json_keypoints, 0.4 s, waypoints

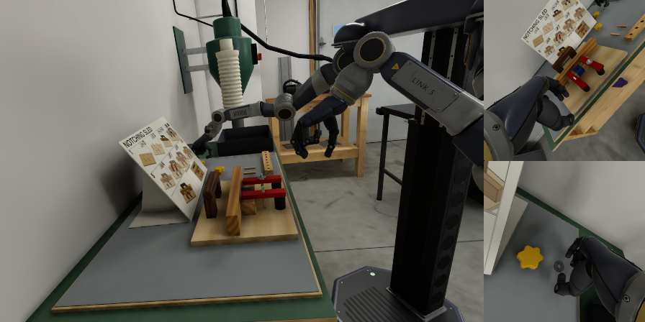R 583 -646 29, 2 0 -100, 81 -59 1, 23, tips 16 21 107, 17 73 108, 6 44 74, -10 40 66, -21 39 59. L 423 57 216, 0 1 -100, -76 64 0, 38, tips 15 -20 124, 24 -73 125, 7 -73 125, -10 -40 66, -21 -39 60. Base. Camera 775 545 417, -30 -90 -33, -93 35 -11
{"right": {"points": [581.4, -646.7, 148.7, 566.2, -633.7, 28.5, 600.5, -658.9, 29.0], "thumb": [16.5, 20.8, 106.7], "index": [16.9, 72.9, 108.2], "middle": [6.0, 43.9, 73.8], "ring": [-9.7, 40.4, 66.1], "little": [-20.9, 39.3, 59.4]}, "left": {"points": [422.5, 55.9, 336.0, 400.6, 75.3, 216.0, 445.1, 37.9, 215.9], "thumb": [15.0, -20.0, 124.1], "index": [24.0, -73.2, 125.4], "middle": [6.7, -73.1, 125.4], "ring": [-9.9, -40.0, 66.0], "little": [-21.4, -39.4, 59.7]}, "base": [0.0, 0.0, 0.000]}

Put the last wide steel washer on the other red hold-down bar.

{"right": {"points": [582.1, -647.2, 137.4, 567.3, -636.0, 17.0, 601.1, -661.7, 17.9], "middle": [6.0, 43.9, 73.9], "little": [-21.5, 39.3, 58.8]}, "left": {"points": [422.2, 56.2, 336.1, 400.1, 75.7, 216.2, 444.9, 37.9, 216.1], "thumb": [15.1, -20.1, 124.1], "index": [23.9, -73.2, 125.3], "ring": [-9.9, -40.3, 65.8], "little": [-20.8, -39.2, 59.0]}}
